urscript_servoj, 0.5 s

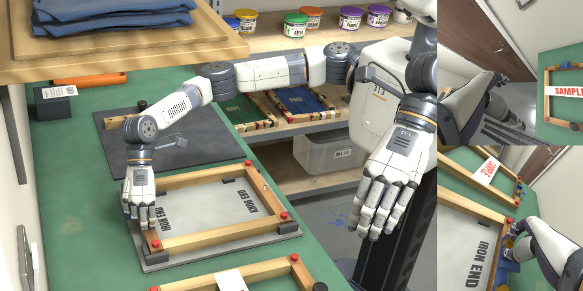R joints 76 39 -76 56 104 -62 -47, 697 -261 62, -1 0 -100, 56 83 -1, 18, tips 14 31 124, 24 63 126, 7 64 125, -10 40 64, -21 39 58. L joints 110 41 -72 84 71 -102 50, 611 254 412, 0 0 -100, -97 -24 0, 96, tips 15 12 123, 21 -106 124, 4 -106 125, -13 -107 122, -28 -104 102. Torso joints 630. Base. Camera 1209 550 924, -56 -62 -56, -76 65 5
servoj([1.3313, 0.6790, -1.3218, 0.9751, 1.8192, -1.0794, -0.8223]) # right
rq_move(207) # right
set_thumb([0.014, 0.031, 0.124]) # right
set_index([0.024, 0.063, 0.126]) # right
set_middle([0.007, 0.064, 0.125]) # right
set_ring([-0.010, 0.040, 0.064]) # right
set_little([-0.021, 0.039, 0.058]) # right
servoj([1.9285, 0.7235, -1.2504, 1.4716, 1.2421, -1.7720, 0.8791]) # left
rq_move(0) # left
set_thumb([0.015, 0.012, 0.123]) # left
set_index([0.021, -0.106, 0.124]) # left
set_middle([0.004, -0.106, 0.125]) # left
set_ring([-0.013, -0.107, 0.122]) # left
set_little([-0.028, -0.104, 0.102]) # left
set_torso([0.630])
set_base([0.000, 0.000, 0.0000])

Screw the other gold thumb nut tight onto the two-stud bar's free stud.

servoj([1.3319, 0.7254, -1.3506, 1.0838, 1.7354, -0.9851, -0.6085]) # right
rq_move(247) # right
set_thumb([0.017, 0.044, 0.120]) # right
set_index([0.023, 0.057, 0.124]) # right
set_middle([0.006, 0.059, 0.123]) # right
set_ring([-0.010, 0.041, 0.058]) # right
set_little([-0.020, 0.039, 0.054]) # right
servoj([1.9284, 0.7241, -1.2503, 1.4725, 1.2420, -1.7721, 0.8793]) # left
set_base([0.000, 0.000, 0.0004])
